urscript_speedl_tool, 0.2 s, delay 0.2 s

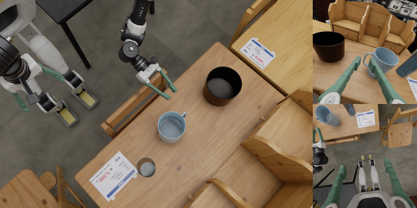R -358 778 277, 0 100 0, -71 0 -70, 124. L 54 1100 383, 71 39 -59, -61 -8 -79, 27. Camera 1278, -1 96 29, 100 1 0

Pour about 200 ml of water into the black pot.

speedl(in_tool([0.000, 0.000, 0.000, 0.00, 0.00, 0.00]), a=5) # right
rq_move(0) # right
speedl(in_tool([-0.017, 0.001, 0.015, 0.01, 0.03, 0.05]), a=5) # left
rq_move(199) # left
